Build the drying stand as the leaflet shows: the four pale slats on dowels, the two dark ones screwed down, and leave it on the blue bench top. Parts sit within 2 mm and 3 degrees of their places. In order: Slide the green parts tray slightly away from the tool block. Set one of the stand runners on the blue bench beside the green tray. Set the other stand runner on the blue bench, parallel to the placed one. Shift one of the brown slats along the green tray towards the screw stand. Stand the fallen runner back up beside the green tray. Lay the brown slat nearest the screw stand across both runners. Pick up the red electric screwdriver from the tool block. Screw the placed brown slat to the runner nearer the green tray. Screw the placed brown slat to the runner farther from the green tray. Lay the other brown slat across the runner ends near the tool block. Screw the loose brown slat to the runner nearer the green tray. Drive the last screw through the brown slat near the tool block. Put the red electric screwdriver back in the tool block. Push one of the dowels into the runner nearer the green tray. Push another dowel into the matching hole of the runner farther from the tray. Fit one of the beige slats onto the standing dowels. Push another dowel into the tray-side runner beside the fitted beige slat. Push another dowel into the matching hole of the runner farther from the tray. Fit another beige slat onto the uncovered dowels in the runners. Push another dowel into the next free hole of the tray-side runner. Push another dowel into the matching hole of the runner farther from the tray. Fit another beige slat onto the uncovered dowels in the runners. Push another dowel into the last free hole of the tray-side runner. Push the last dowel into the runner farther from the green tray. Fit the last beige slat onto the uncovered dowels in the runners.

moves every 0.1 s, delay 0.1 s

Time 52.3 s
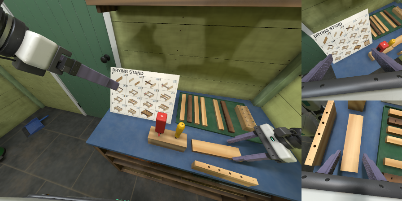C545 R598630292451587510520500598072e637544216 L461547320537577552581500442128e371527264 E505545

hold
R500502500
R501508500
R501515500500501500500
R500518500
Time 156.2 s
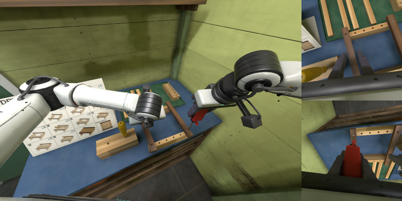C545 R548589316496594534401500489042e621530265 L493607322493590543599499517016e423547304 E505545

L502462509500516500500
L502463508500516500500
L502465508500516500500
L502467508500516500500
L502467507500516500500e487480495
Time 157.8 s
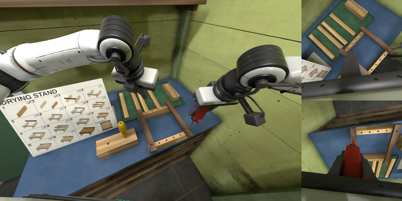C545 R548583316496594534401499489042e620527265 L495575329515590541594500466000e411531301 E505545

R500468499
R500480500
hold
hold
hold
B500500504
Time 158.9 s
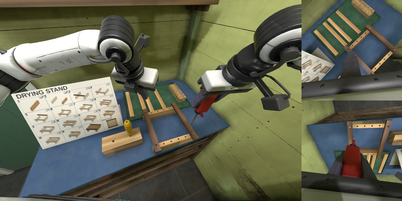C545 R548575316496594534401500489042e618524268 L495575329515590541594500466000e409531299 E505545

R499499500 B500500568
B500500569
B500500566
B500500559
B500500549
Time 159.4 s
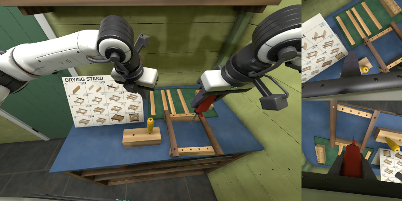C545 R548575316496594534401500489042e619524265 L495575329515590541594499466000e411531301 E505545

B500500536
R501499499 B500500521
L501500500
R502499499
hold
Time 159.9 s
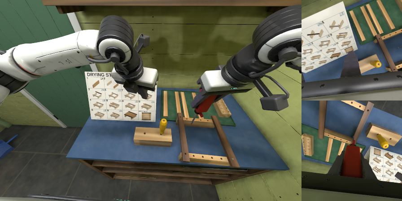C545 R548575316496594534401500489042e619524265 L495575329515590541594499466000e411531301 E505545

hold
hold
R517503508500502500500
R536506517500504500500
R546508522500505500500
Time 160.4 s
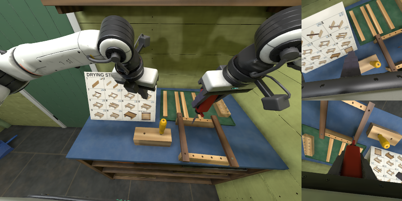C545 R554576318497594534400500491042e623526261 L495575329515590541594499466000e411531301 E505545

R547509523500505500500
R548509524501506500500
R549509524501506499500
R549509524500505499500
R548509523500505499500
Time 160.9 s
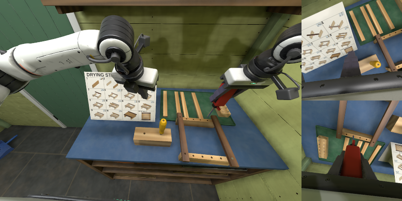C545 R577581330499594534400499500042e628531253 L495575329515590541594500466000e411531301 E505545

R548509524501506499500e503502494
R549509524501506499500e502501496
R548508524501506500500
R547509524500506500500
R547509524500505499500
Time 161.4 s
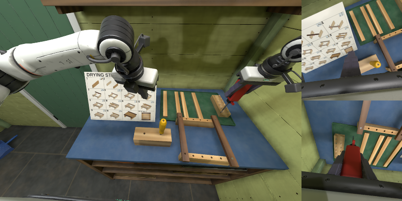C545 R604587343503594534401500511042e629533251 L495575329515590541594500466000e411531301 E505545

R545510523501504499500
R535515518501504499500
R522518513501504500500
R510512507501503500500
hold
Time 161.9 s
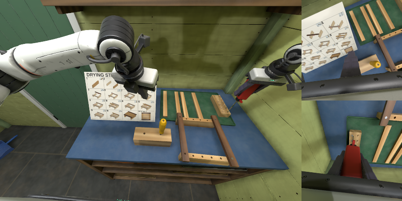C545 R626595353506594533402500519042e627536256 L495576329515590541594500466000e411531301 E505545

R499498500
hold
hold
hold
R499497500
hold
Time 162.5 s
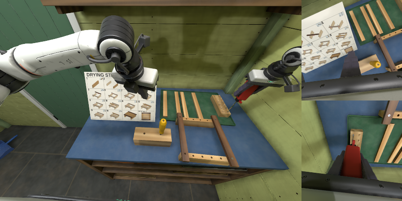C545 R626596353507594534402500520042e627537256 L495576329515590541594500466000e411531301 E505545

R499498500
hold
hold
R500501499
R501504498
R501505498
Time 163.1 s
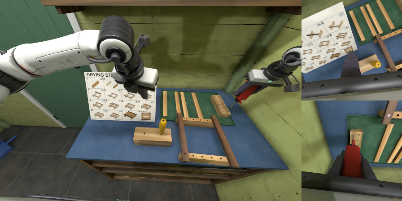C545 R626597353507594534402500520042e627537255 L495576329515590541594500466000e411531301 E505545

R500504499
R500503499
R500503499
R501504498
R501505498
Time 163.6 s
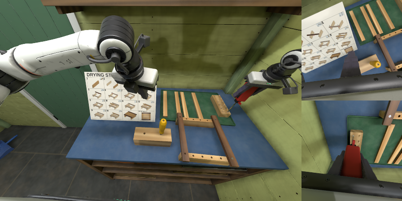C545 R627598353507594534402500520042e627538255 L495575329515590541594500466000e411531301 E505545

hold
hold
hold
hold
R500500501 L517508496502507499500
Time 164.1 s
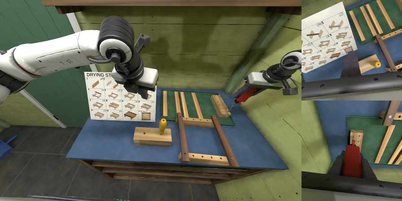C545 R627599353507594534402500520042e628538255 L495576329515590541594500466000e411531301 E505545

R499496502 L534516491504515498500
R499490502 L543520488504518498500
R499483501 L544520486504518497500
R500480500 L542521483505518497500
R500481500 L540521482505519497500
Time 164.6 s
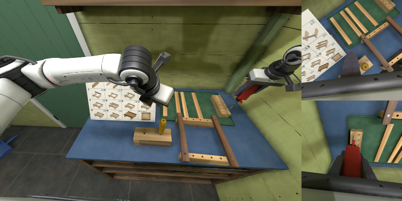C545 R626593353507594534402500520042e627536256 L516586323531586540579500439000e421538304 E505545

R500482499 L538520482504519496500
R497482499 L535518482503518495500
R486482498 L531517480503518495500
R473484495 L529517479503518496500e507513500
R460487493 L527519475502514497500e514514500
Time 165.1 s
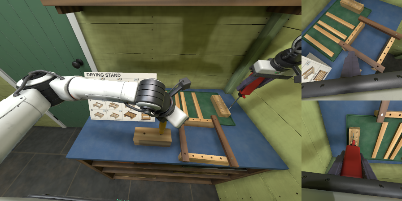C545 R622585352507594534402500520042e627534256 L533595313549581533556500417000e426546305 E505545

R451491490 L527521471501510497500e519516500
R447494490e496493506 L525524464501505498500e527519499
R447494490 L523526460e531521498
R446494490 L521530459e533524495
R447494490 L518533464
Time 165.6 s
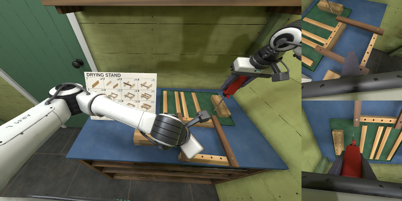C545 R592581347507594534402500520042e624530260 L548610292555579528545500411000e443558304 E505545

R446494490 L512533477
R446494490 L505530489
R446494490 L501521496
R447494490 L499511498
R447494490e475490523 L499506500
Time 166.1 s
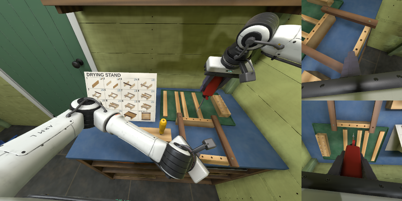C545 R563578342507594534402500520042e614527271 L552623286555579528545500411000e448567300 E505545

R449497490e472490523 L498506500
R459506493e477495518 L497508500
R473513495e485503512 L497509500
R487509498
R497503500
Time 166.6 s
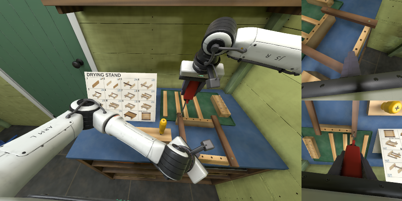C545 R544581338507594534402500520042e605525279 L552623286556577529545500411000e447568300 E505545

hold
hold
R500499500
hold
R501500500
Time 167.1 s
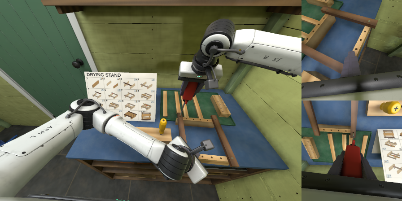C545 R544581339507594534402500520042e605525280 L552623286556577529545500411000e447568301 E505545

R502501500
R503501500
hold
R501500500
R500503500
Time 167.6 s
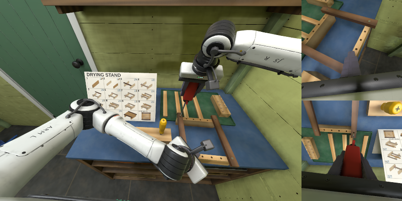C545 R544581338507594534402500520042e605526279 L552623286556577529545500411000e447568301 E505545

R500505501
R500505501
R500503500
hold
hold
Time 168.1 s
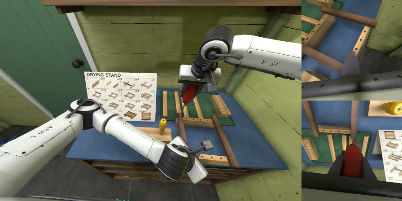C545 R544584338507594534402500520042e605527280 L552623286556577529545500411000e447568301 E505545

hold
hold
hold
R502500501
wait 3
R499502500
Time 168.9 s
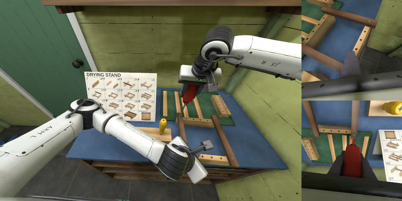C545 R545584339507594534402500520042e605527279 L552623286556577529545500411000e447568301 E505545

R499504500
R499506500
R500506500
R500505500
R501503500
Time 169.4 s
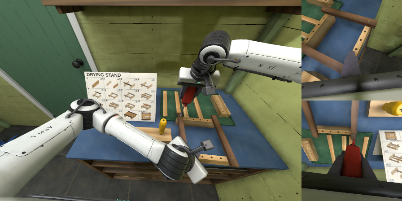C545 R544586339507594534402500520042e605528280 L552623286556577529545500411000e447568301 E505545

hold
hold
R501504499
R501506498
R502508498
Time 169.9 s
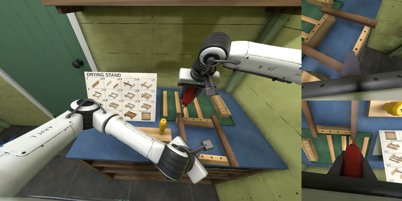C545 R544587339507594534402500520042e606528280 L552623286556577529545500411000e447568301 E505545

R502510498
R502512498
R502513498
R503514498
R503515499
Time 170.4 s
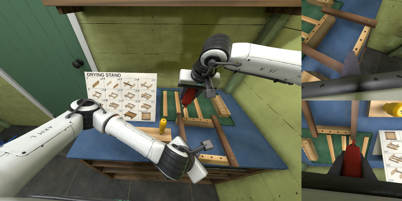C545 R545587338506593536402499520042e607529279 L552623286557577529545500411000e447568301 E505545

hold
hold
hold
hold
hold
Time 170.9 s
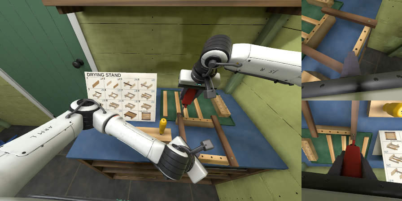C545 R545587338506593536402499519042e607529279 L552623286557577529545500411000e447568301 E505545

R502515499496501499500
R502518500495501498500
R503520499495501498500
R504522498495501499500
R504523497
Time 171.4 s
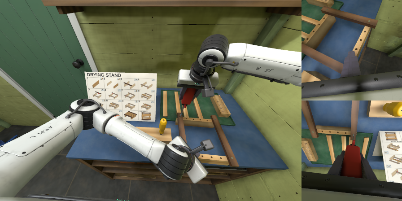C545 R545588339507594534402500519042e606529280 L552623286557577529545500411000e447568301 E505545

R504523497
R504524497
R504524497
R504524497
R504524497
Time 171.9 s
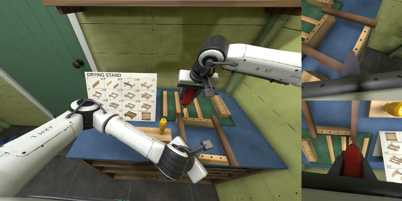C545 R545588339507594534402500519042e606529281 L552623286557577529545501411000e447568301 E505545

R504525497
hold
hold
hold
R504525497
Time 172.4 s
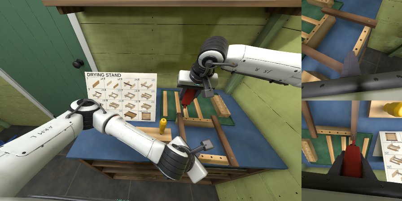C545 R545589339507594534402500519042e606530281 L552623286557577529545501411000e447568301 E505545

hold
hold
hold
R504524497
R504525497
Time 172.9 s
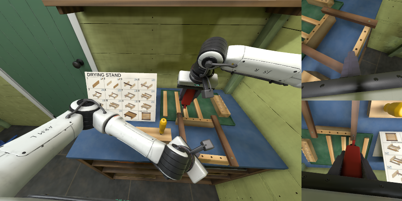C545 R545589339507594534402500519042e606530281 L552623286557577529545501411000e447568301 E505545

hold
hold
hold
hold
hold
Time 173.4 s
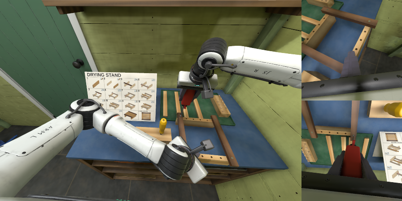C545 R545590339507594534402500519042e606530281 L552623286557577529545501411000e447568301 E505545

R504524497
hold
R504524497
hold
R504524497
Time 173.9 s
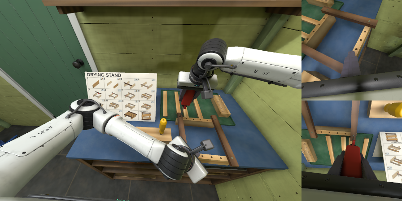C545 R545590339506594534402500519042e606530281 L552623286557577529545501411000e447568301 E505545

hold
R504524497
hold
R504524497
hold
